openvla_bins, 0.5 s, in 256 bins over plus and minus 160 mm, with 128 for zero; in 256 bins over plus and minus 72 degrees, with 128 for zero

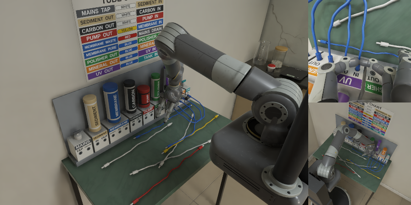R 115 34 1369, 3 70 71, -65 55 -52, 0, tips 0 -13 159, 30 111 167, 0 9 159, -30 111 167. Base. Camera 1715, 0 -84 -55

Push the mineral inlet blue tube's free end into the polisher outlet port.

128 128 128 128 128 128 22 128 124 129 128 133 123 128 133 129 128 133 124 128 128 128
